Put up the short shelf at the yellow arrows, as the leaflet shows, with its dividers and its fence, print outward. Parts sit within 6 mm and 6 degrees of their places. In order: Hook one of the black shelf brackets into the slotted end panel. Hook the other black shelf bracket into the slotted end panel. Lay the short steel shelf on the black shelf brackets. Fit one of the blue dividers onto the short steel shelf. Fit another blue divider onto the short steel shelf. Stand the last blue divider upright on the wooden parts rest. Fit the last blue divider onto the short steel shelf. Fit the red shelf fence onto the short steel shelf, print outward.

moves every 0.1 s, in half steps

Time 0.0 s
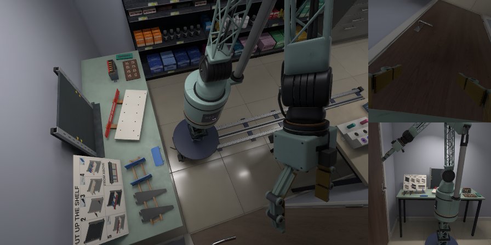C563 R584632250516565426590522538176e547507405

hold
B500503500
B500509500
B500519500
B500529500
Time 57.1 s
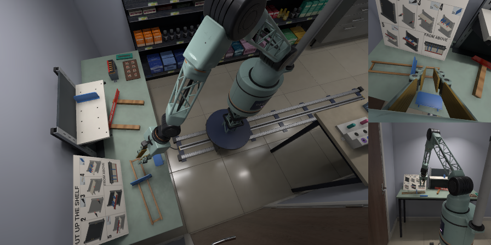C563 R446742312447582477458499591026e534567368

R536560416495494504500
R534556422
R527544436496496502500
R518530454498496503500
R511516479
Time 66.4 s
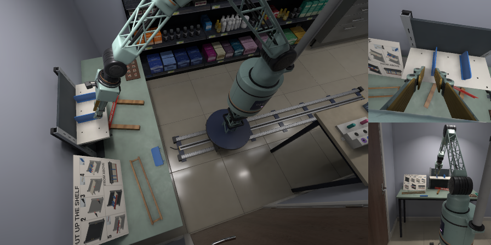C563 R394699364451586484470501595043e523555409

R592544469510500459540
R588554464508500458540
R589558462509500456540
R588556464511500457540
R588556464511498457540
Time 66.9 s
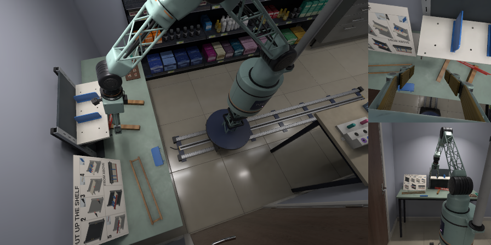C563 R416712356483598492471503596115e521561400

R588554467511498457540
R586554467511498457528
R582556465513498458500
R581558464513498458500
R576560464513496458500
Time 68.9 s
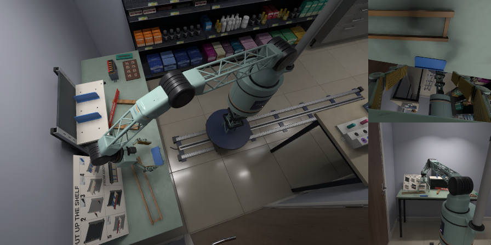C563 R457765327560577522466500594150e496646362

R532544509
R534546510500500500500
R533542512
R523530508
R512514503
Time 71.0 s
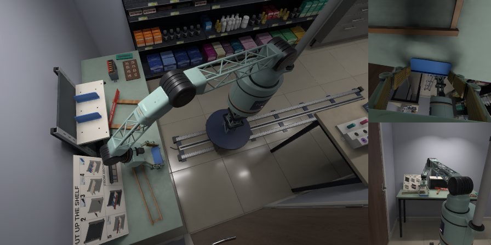C563 R465774330560577522466500594127e497643362

R497428498503502502500
R497414498507502504500
R490414493516506513500
R485430490524508518500
R483458486531510522500
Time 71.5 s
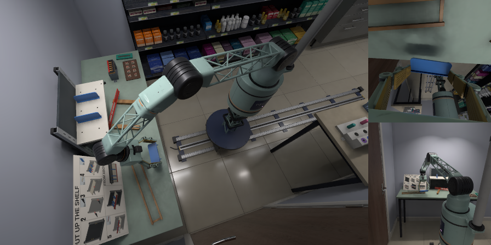C563 R463755328553580528472486595127e502627361

R483478486531510522500
R483488486529512526500
R480490487528512527500
R482490488526512529500
R481490485525512531500
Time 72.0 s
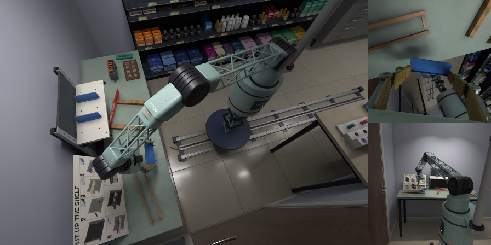C563 R458752325539582542490458590127e508626352

R480488487523514531500
R481490485523514531500
R480492487520512532500
R481494485520512532500
R483496486519512534500
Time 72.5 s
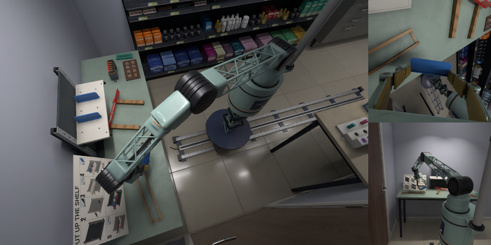C563 R453749321523581553516443581127e513626345

R483500486519514534500
R483500486518514535500
R481502485516512534500
R481504485516512534500
R481506485515512536500
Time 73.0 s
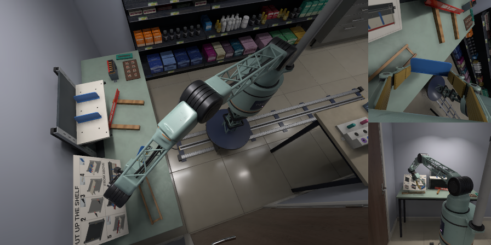C563 R448750318507577563543441568127e519630337

R481508485512512536500
R481510485511510538500
R481512485511510538500
R481514485511510538500
R481516485508510539500
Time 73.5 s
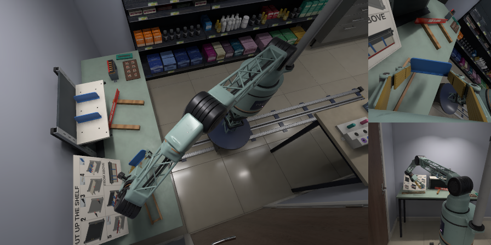C563 R443752314492571570566451557127e523637330

R481518485507508538500
R481518485505508539500
R480518487505508539500
R481520485503508540500
R481520485503506540500
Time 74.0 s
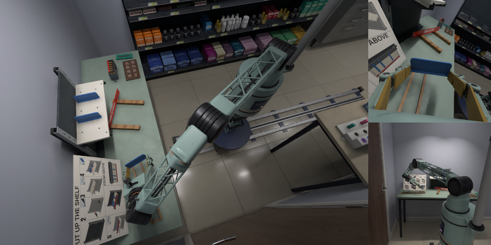C563 R438757310474561575585478547127e527646325

R481524485501504539500
R480532487500504536500
R485546490499502528500
R492560495501500517500
R497556498
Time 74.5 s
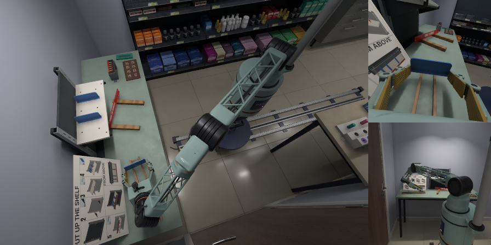C563 R434768308463553576590499544127e530659321

R500540500501498503500
R502518501
hold
hold
hold
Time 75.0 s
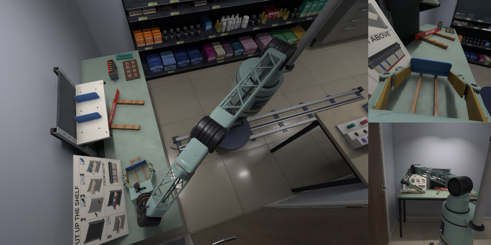C563 R434772308462553576589500545127e530664320

R500502500
R500506500
R498510499
R498512499
R500512500
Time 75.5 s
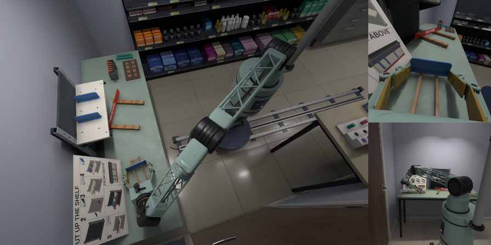C563 R434773308463553576590499544127e530666320

R500510500497500501500
R500508500
R500506500
R500506500
hold
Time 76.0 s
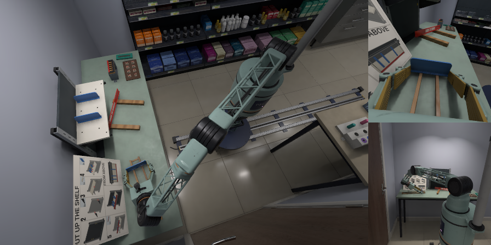C563 R434775308463554576590500544127e530666320

hold
R500502500500500500519
hold
hold
hold
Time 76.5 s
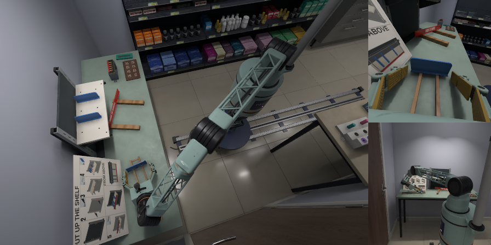C563 R434776308463554576590500544146e530667320

hold
R503492492
R509480479
R521462461501498496500
R529446448499496490500
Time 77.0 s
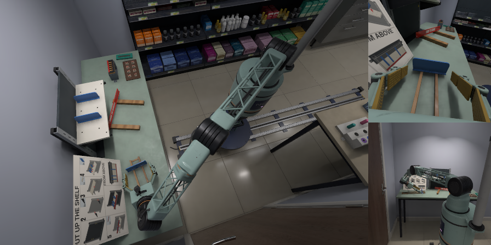C563 R437771302463554575589498545147e532666319

R527444455496490483500
R516458475493484474460
R507474497490482467460
R502482508489482466460
R502482511486480467460
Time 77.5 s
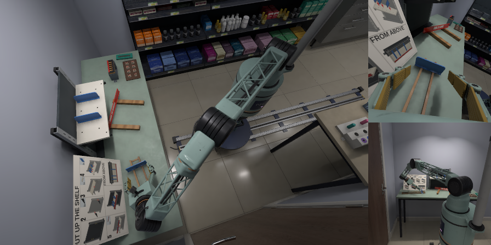C563 R440762299466567566578481559122e533646320

R502482511483480467460
R502480508480480468460
R501482510480478468460
R502482511479478470460
R502480511477476473460
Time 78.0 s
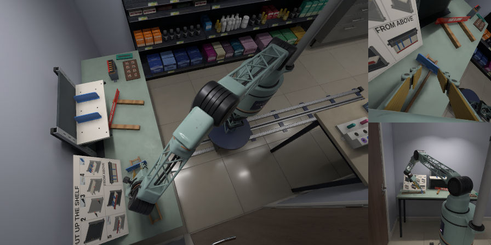C563 R441758301473582551560473575057e529622330

R502480511475476476469
R502480511474476478500
R502482511475474479500
R501484513474472481500
R503486514472472484500
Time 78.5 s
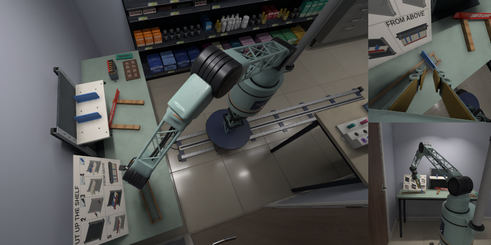C563 R441753304479595524533484593027e527600344

R502488516472472489500
R502490516471470493500
R503494514472470496500
R502494516474470500500
R504496517473470504500
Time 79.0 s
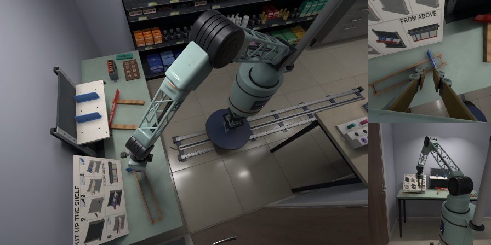C563 R442751307478598496506505600027e525584359

R504498517477470509500
R501500517481472514500
R502504516486474517500
R502506518490474522500
R504506517494474524500
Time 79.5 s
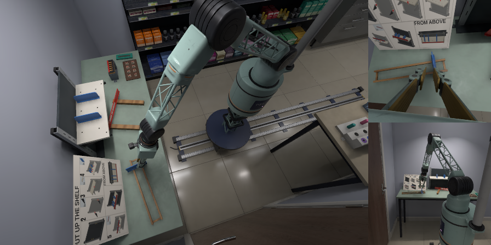C563 R443751312467591477479517596027e525576369

R503506514499480523500
R502506511501484520500
R501506513502486518500
R502508511506484520500
R501510513510484525500
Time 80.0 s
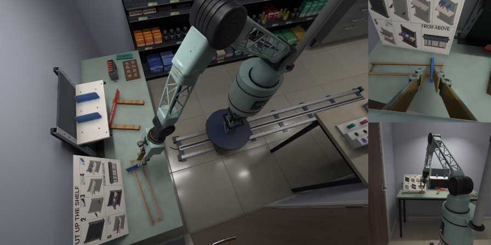C563 R443753315454584472462510592027e525576369

R502508511511486524500
R502506511510490518500
R501502506505496510500
R499502502
hold
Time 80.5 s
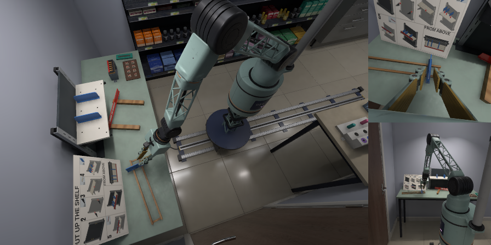C563 R443754316446580473455500590027e525577366

hold
R493510496
R485522493
R476536489
R473540487
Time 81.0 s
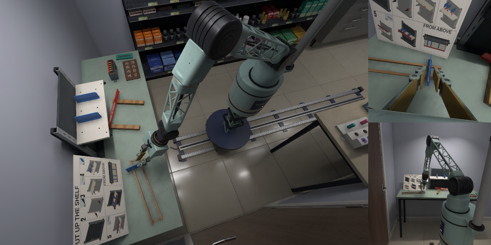C563 R440759315446580473456500590027e523581365

R471544486502500501500
R471542486
R477534488500500500500
R484522492
R492512497
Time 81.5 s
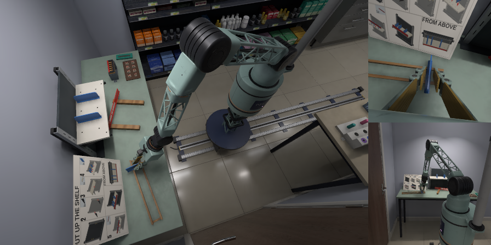C563 R434768312447581474456500590027e518591362

hold
hold
R500500500500500500474
hold
hold
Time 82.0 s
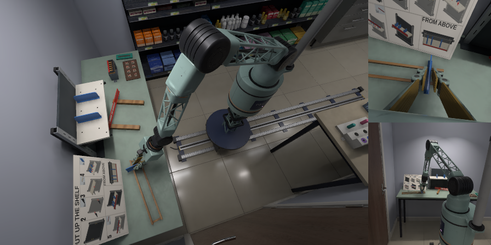C563 R434768312447580474456500590011e518592362

hold
hold
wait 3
R500480500
R500458500
R498428503
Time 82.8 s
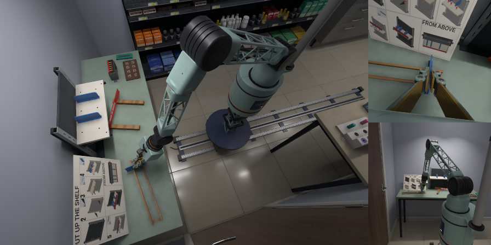C563 R434764312446580474456500590003e519589363

R491412506499500497500
R480398513497502498500
R471392519494502498500
R461396527494502498500
R451400535494502498500
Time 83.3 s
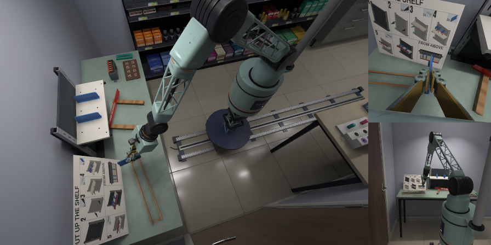C563 R428739316447580472457503590003e525571374

R444404538494504498500
R442404538496504499500
R442408538496504502500
R441408540498506503500
R438412543
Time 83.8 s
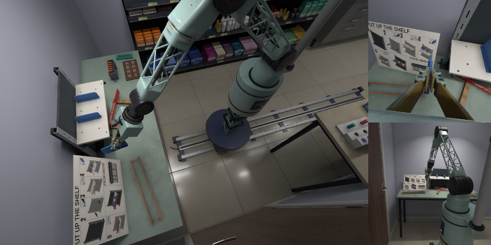C563 R413714326446579471460507592003e528559388

R432418549501506503500
R426424555501506503500
R423428552502506501500
R421436556503508502500
R415448561506510502500
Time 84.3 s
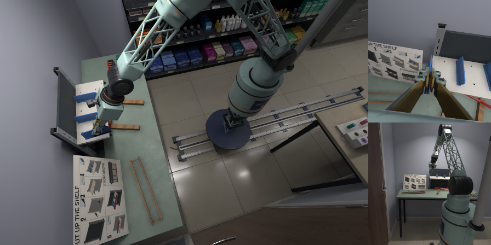C563 R397696337445580474464506593003e527556398

R417482554507510504500
R425522546508510505500
R445554529
R471562512503504507500
R489550502
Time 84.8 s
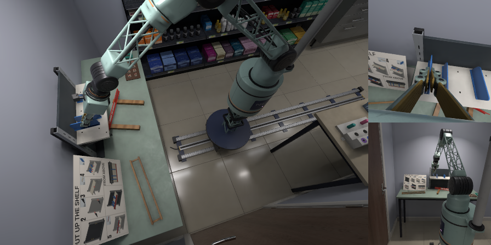C563 R379698348444580481470501595003e518565399

R497538498
R499520497
hold
hold
hold
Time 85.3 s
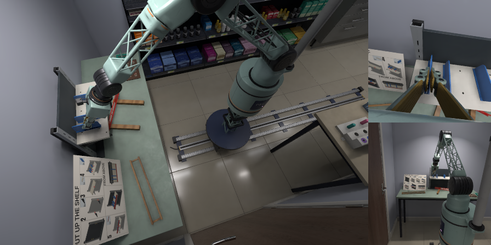C563 R378704348442579482471500596003e516567398

hold
hold
R500502500501500498500
R501508498
R501512498501500498500
R501512498
